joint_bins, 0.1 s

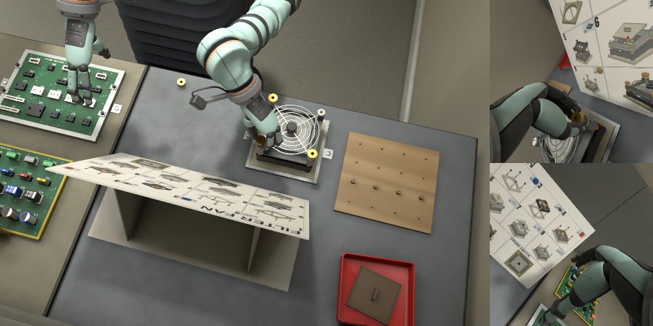R joints 122 25 -119 104 -126 59 -81, 463 15 244, 0 0 -100, 100 0 0, 81, tips 13 -10 103, 18 89 104, 3 90 105. L joints 17 8 -3 106 22 -134 112, 442 314 106, 1 1 -100, -41 -91 -1, 14, tips 13 -24 105, 21 -51 105, 5 -50 105. Torso joints 374. Base. Camera 841 386 933, -38 -10 -92, -25 97 0

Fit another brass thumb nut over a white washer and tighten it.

128 128 128 128 128 128 128 255 128 128 128 128 128 128 128 128 128 128 128 128 128 128 129 128 1 128 128 128 128 128 128 128 128 128 128 128 128 128
